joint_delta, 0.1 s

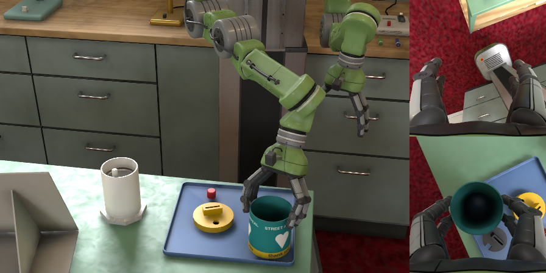R joints -26 24 56 13 129 93 -59, 675 -20 89, 39 -24 -89, -52 -86 0, 83, tips 18 -51 147, 18 48 147, -18 47 147, -18 -49 147. L joints -1 -54 87 88 115 164 173, 358 158 137, 4 -14 -99, -49 -87 10, 126, tips 18 74 147, 18 -74 147, -18 -74 147, -18 74 147. Torso joints 745. Base. Camera 1657 -122 867, -86 -3 -52, -3 100 -1

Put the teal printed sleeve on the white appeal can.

R500500499500501499500486t500500500i500495500m500495500r500505500 L500500500499500500500500 B500500500
